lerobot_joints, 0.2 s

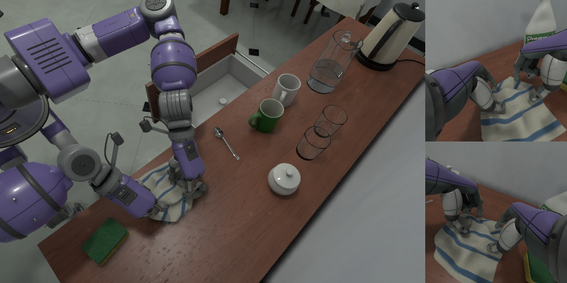R joints 134 6 -94 100 -122 72 -74, 510 179 897, -1 33 -94, 100 5 0, 29, tips 15 17 125, 15 77 126, 7 44 74, -10 40 66. L joints -4 107 37 118 90 -40 47, 522 249 897, -2 -34 -94, -100 5 0, 28, tips 15 -17 124, 15 -77 126, 7 -43 74, -10 -40 66. Torso joints 281. Camera 728 101 1545, -32 41 -85, 70 71 8
{"right_j1.pos": 133.9, "right_j2.pos": 5.7, "right_j3.pos": -93.5, "right_j4.pos": 100.4, "right_j5.pos": -122.1, "right_j6.pos": 72.0, "right_j7.pos": -74.3, "right_grip.pos": 30, "right_thumb_x.pos": 14.9, "right_thumb_y.pos": 16.8, "right_thumb_z.pos": 124.7, "right_index_x.pos": 15.3, "right_index_y.pos": 77.0, "right_index_z.pos": 125.7, "right_middle_x.pos": 6.5, "right_middle_y.pos": 43.6, "right_middle_z.pos": 74.2, "right_ring_x.pos": -9.8, "right_ring_y.pos": 40.2, "right_ring_z.pos": 65.9, "left_j1.pos": -3.9, "left_j2.pos": 107.2, "left_j3.pos": 36.9, "left_j4.pos": 117.6, "left_j5.pos": 89.7, "left_j6.pos": -40.2, "left_j7.pos": 46.6, "left_grip.pos": 30, "left_thumb_x.pos": 15.0, "left_thumb_y.pos": -16.6, "left_thumb_z.pos": 124.4, "left_index_x.pos": 15.4, "left_index_y.pos": -77.0, "left_index_z.pos": 125.7, "left_middle_x.pos": 6.5, "left_middle_y.pos": -43.1, "left_middle_z.pos": 74.2, "left_ring_x.pos": -10.3, "left_ring_y.pos": -40.1, "left_ring_z.pos": 66.4, "t1.pos": 280.9}

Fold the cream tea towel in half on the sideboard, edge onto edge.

{"right_j1.pos": 136.9, "right_j2.pos": 7.9, "right_j3.pos": -92.0, "right_j4.pos": 100.0, "right_j5.pos": -117.2, "right_j6.pos": 72.9, "right_j7.pos": -81.0, "right_grip.pos": 30, "right_thumb_x.pos": 15.1, "right_thumb_y.pos": 16.9, "right_thumb_z.pos": 124.8, "right_index_x.pos": 15.4, "right_index_y.pos": 77.2, "right_index_z.pos": 125.8, "right_middle_x.pos": 6.5, "right_middle_y.pos": 43.7, "right_middle_z.pos": 74.3, "right_ring_x.pos": -9.8, "right_ring_y.pos": 40.0, "right_ring_z.pos": 65.8, "left_j1.pos": -0.9, "left_j2.pos": 107.7, "left_j3.pos": 38.3, "left_j4.pos": 114.5, "left_j5.pos": 95.3, "left_j6.pos": -45.3, "left_j7.pos": 38.9, "left_grip.pos": 30, "left_thumb_x.pos": 14.7, "left_thumb_y.pos": -16.8, "left_thumb_z.pos": 124.5, "left_index_x.pos": 15.5, "left_index_y.pos": -77.2, "left_index_z.pos": 125.7, "left_middle_x.pos": 6.5, "left_middle_y.pos": -43.1, "left_middle_z.pos": 74.3, "left_ring_x.pos": -10.4, "left_ring_y.pos": -40.1, "left_ring_z.pos": 66.5, "t1.pos": 280.9}
